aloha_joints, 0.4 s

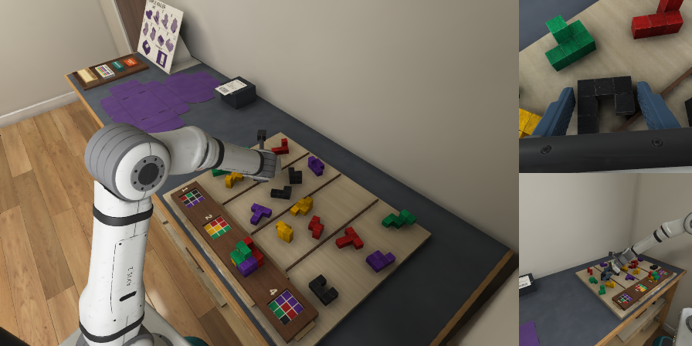R joints 1 21 112 72 30 -102, 651 99 37, 53 47 -70, 66 -75 0, 66. Torso joints 289. Camera 89 -397 725, 54 49 -69, 62 -78 -6
[0.014, 0.362, 1.963, 1.261, 0.529, -1.785, 0.60, 0.289]

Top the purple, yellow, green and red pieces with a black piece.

[0.014, 0.361, 1.962, 1.258, 0.530, -1.781, 0.45, 0.289]
